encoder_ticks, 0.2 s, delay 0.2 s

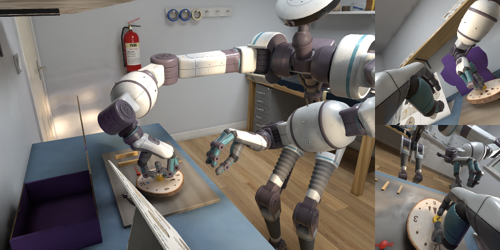R joints 120 29 -98 65 128 -90 -102, 795 -122 51, 1 -2 -100, -72 70 -2, 7, tips 23 38 133, 27 75 135, 9 54 85. L joints -53 143 54 132 -20 -91 116, 702 37 126, 81 -10 -58, -57 8 -82, 31, tips 21 -32 153, 30 -83 155, 6 -84 154. Torso joints 385. Base. Camera 1281 524 551, -64 -67 -37, -72 70 -2
3413,2376,933,2789,3505,1028,885,7,23,38,133,27,75,135,9,54,85,1450,3671,2660,3555,1816,1009,3371,31,21,-32,153,30,-83,155,6,-84,154,385,0,0,2048

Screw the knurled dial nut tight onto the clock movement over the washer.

3442,2515,890,2989,3465,1398,1356,0,26,46,130,28,69,132,9,55,81,1450,3671,2660,3554,1816,1009,3372,31,21,-32,153,30,-83,154,6,-84,155,386,0,0,2048
